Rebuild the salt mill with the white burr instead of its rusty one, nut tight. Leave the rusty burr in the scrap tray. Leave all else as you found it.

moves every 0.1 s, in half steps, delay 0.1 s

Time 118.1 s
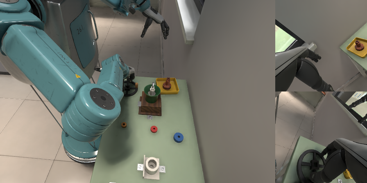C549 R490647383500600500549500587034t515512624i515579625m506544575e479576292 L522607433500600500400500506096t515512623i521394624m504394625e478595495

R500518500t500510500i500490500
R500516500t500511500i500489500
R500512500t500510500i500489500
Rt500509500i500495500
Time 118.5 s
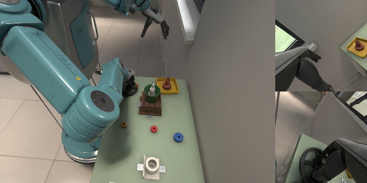C549 R490650383500600501549499587021t515521624i515570625m506544574e478577292 L522607433500600500400500506096t515512623i521394624m504394625e478595495

Rt500503500i500495500
Rt500503499i501494499
Rt501511497i502486496m500500497
Rt501519494i503479493
R501504497t502521494i503478493m500500497
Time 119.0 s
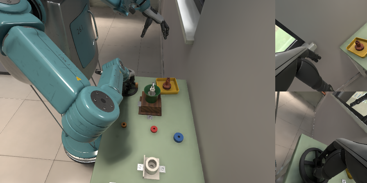C549 R490650383500600501549499587016t515524624i515567625m506544573e478578292 L522607433500600500400500506096t515512623i521394624m504394625e478595495

R501492497t502522494i503478493m500500497
R501474497t502521494m500500497e510478497
R502442499t502522494m500500497
R502416499m500500497
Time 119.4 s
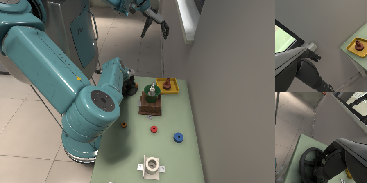C549 R490646383500600500549500587015t515525624i515565625m506544569e480573291 L522607433500600500400500506096t515512623i521394624m504394625e478595495

R504398495
R510390490t502523493i504478492m500500497
R518390483500502500500e503412477
R528394475m500500497
